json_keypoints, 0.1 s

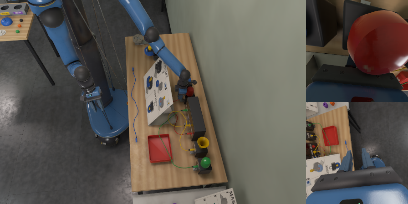R 403 -317 312, 42 -13 -90, -64 -75 -19, 30. L 610 192 49, 1 -7 -100, 71 -70 6, 11. Base. Camera 1040 -601 1379, -35 40 -85, 76 65 0
{"right": {"points": [352.8, -301.9, 420.3, 419.1, -298.6, 317.2, 386.9, -336.3, 307.7]}, "left": {"points": [608.2, 200.6, 168.7, 620.8, 181.5, 49.9, 599.0, 202.8, 48.1]}, "base": [0.0, 0.0, 0.000]}

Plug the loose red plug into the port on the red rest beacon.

{"right": {"points": [353.9, -299.6, 420.5, 420.1, -296.6, 317.3, 388.0, -334.3, 307.9]}, "left": {"points": [616.0, 208.0, 173.6, 627.2, 193.5, 54.6, 612.8, 207.5, 53.2]}, "base": [0.1, 0.1, 0.000]}
